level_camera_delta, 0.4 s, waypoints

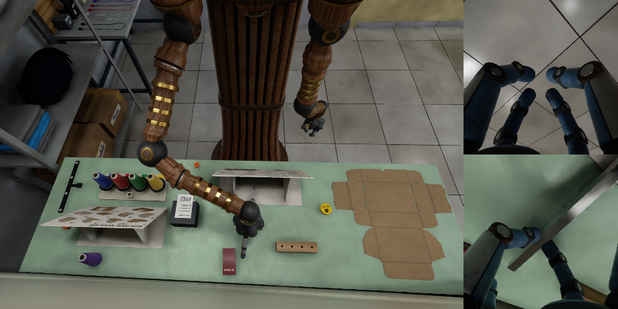R 18 1184 232, 0 100 0, 98 0 -21, 8, tips 0 -13 177, 128 0 170, 0 14 177, -129 0 170. L 502 1550 991, 0 100 0, -100 0 6, 30, tips 0 24 178, 25 0 179, 0 -25 179, -25 0 179. Base. Camera 1975, -4 89 46, 100 5 0

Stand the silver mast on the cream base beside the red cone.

R480493456500519500492t500517489i489500506m500476484r511500506 L500500500500500500501t500501500i500500500r500500500 B500500500
